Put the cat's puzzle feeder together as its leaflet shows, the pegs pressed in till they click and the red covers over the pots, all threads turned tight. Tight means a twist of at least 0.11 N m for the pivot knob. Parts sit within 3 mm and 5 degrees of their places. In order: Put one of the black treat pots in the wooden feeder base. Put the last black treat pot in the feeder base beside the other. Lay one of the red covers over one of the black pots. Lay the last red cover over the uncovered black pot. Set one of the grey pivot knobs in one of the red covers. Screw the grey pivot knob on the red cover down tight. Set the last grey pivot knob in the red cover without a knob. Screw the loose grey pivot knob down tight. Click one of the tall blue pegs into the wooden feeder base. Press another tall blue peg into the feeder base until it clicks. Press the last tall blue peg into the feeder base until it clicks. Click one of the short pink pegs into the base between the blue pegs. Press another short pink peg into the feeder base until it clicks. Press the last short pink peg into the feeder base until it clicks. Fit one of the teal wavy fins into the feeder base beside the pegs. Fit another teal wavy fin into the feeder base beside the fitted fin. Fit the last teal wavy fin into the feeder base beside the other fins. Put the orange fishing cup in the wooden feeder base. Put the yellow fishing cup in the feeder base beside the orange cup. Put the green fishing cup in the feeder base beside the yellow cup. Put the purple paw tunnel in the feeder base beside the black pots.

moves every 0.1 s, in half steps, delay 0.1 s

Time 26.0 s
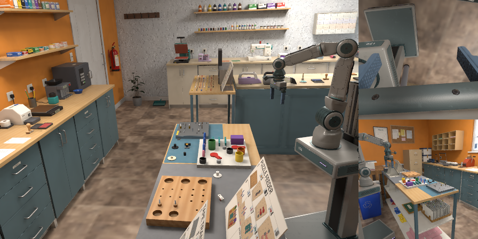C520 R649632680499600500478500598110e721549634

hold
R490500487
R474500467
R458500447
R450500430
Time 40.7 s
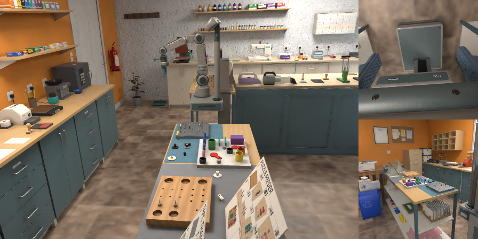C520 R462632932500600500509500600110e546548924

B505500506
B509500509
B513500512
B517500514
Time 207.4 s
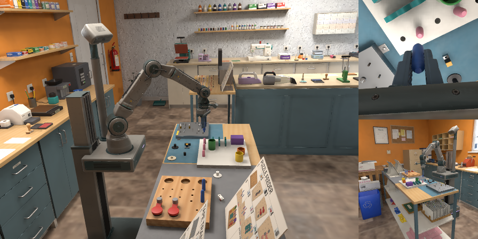C520 R535669678500600500451500413016e460569661

R483498394
R483500394498502501500
R484500393
R484500393500502500500
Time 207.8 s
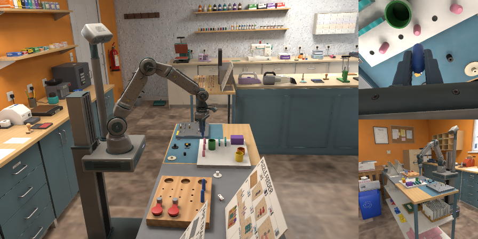C520 R530669652500600500449500414016e455563649

R483500394500504500500
R483500394
R483500394
R483500394500502500500
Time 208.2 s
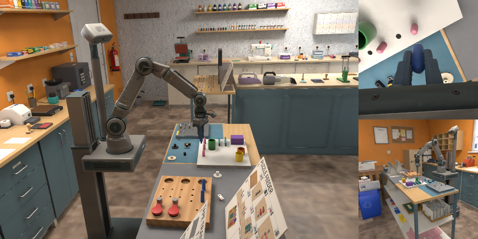C520 R527669632501600500448500415016e454562642

R484498393500504500500
R484498393
R483500394498502501500
R483500394
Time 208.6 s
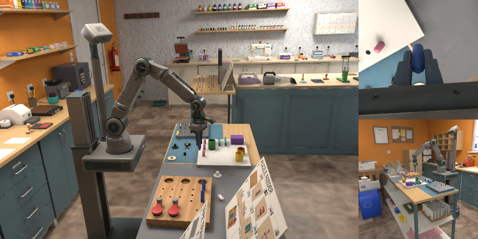C520 R522669605500600500446500416016e453562632

R484500393500502500500
R484500393500504500500e511512463
R483500394
R484500396
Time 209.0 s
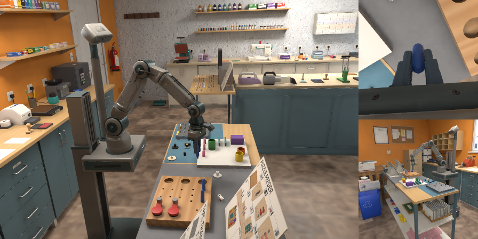C520 R519669585500600500445500417016e454563625

R484500393500502500500
R483500391500504500500
R483500394
R483500394
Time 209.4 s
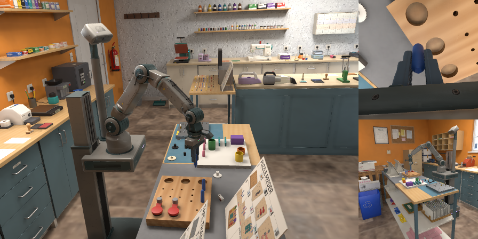C520 R515669561500600500443500418016e456567615

R484506393500502500500
R485516397500504500500
R487540413
R490562432
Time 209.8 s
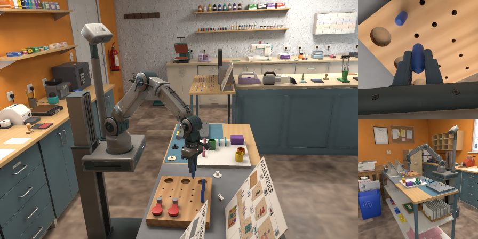C520 R511671539500600501442500419016e459575602

R495568461
R499558486
R499534498
hold
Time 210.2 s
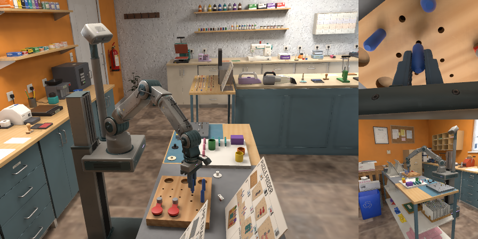C520 R510685531500600500442500419016e462583593

hold
hold
R501500502
R500502500
R500506500
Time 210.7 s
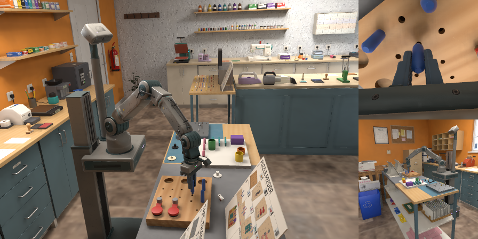C520 R510685531500600500442500419016e463584593

R500510500
R500512500
R500510500
R500512500
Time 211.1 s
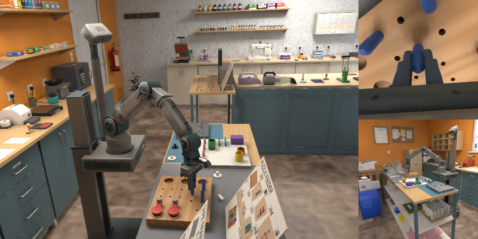C520 R509687531500600500442500419016e463585593

R502512499
R502514499
R502516499
R503516500
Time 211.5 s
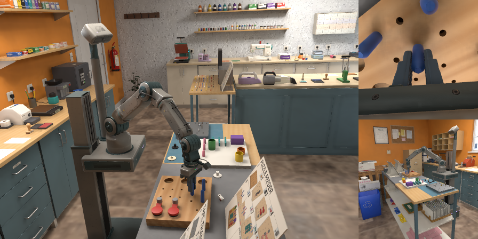C520 R509689531500600500442500419016e463586592

R503520500
R503524500
R502524499
R502502499
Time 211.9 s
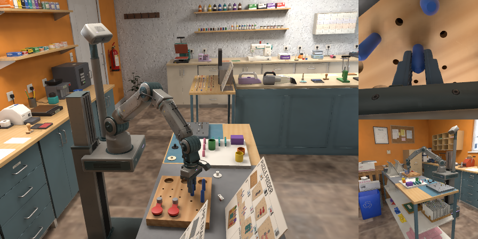C520 R509690531500600500442500419016e464586592

hold
hold
hold
hold
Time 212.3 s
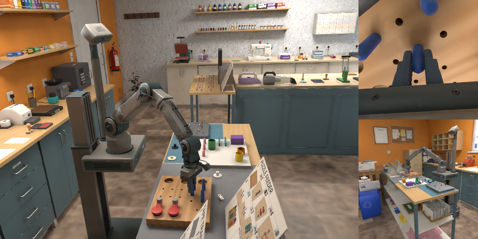C520 R509690531500600500442500419016e464586592

hold
R500500500
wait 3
R500500500500500500511
hold
hold
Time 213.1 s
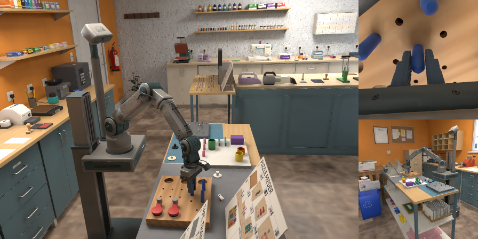C520 R509690531500600500442500419027e464586592

hold
R500496500
R500472500
R498444504
R482432529
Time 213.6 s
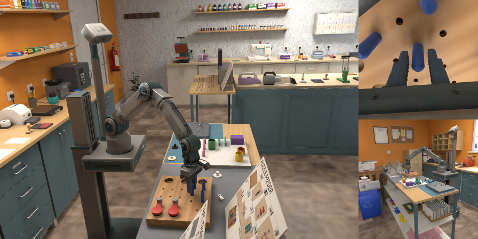C520 R509686531500600500442500419027e462583593

R466440557
R469464583
R482488600500498500500
R501500608
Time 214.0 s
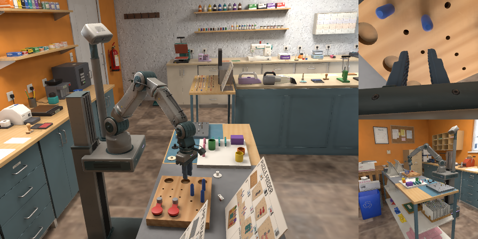C520 R504676545501600500442500419027e455570606

R514500608501498502500
R524500608501498502500
R529500607500498500500
R531500608500498500500
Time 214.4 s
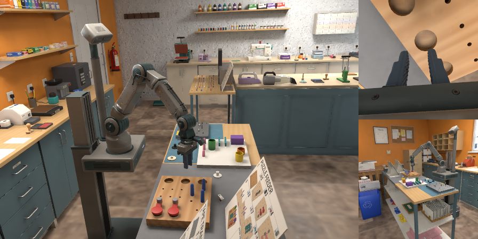C520 R507676566500600500443500418027e454566615

R533500606500498500505
R535500605
R535500605501498502500
R536500604
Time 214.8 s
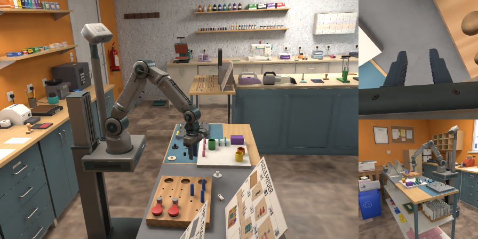C520 R516676592500600500444500417032e455563628

R536500604500498500500
R535500605
R535500605502498499500
R533506604
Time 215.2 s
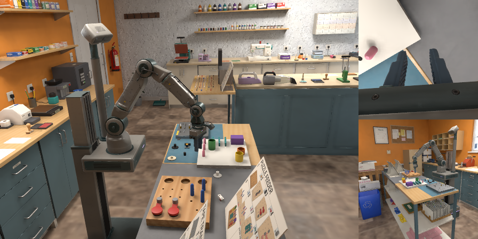C520 R524676615500600500445500416032e457564637

R533516596500498500500
R524528573
R515532544
R506522518
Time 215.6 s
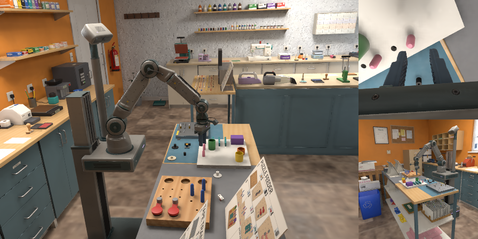C520 R530680634500600500446499416032e462567644

hold
hold
hold
hold
R502518499
